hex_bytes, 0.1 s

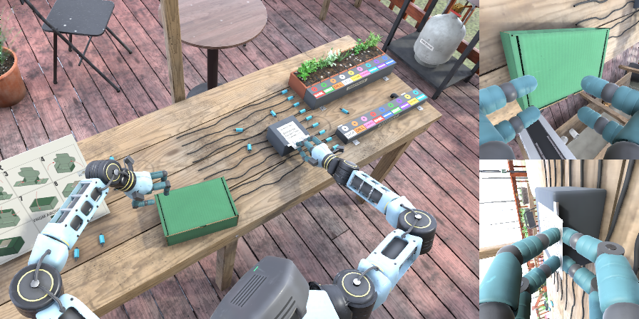R 308 1091 832, -49 37 79, 20 93 -31, 0, tips 19 -5 130, 19 6 131, -19 6 131, -19 -5 131. L -170 998 553, 53 82 21, 78 -57 25, 39, tips 19 28 112, 19 -28 112, -19 -28 112, -19 27 112. Base. Camera 1171, 6 82 57, 100 -7 0

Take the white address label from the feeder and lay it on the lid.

8067F27D8800800800FFF8008008008008008008008008008008008008047FE802800800800A6F800800800800800800800800800800800800800800800
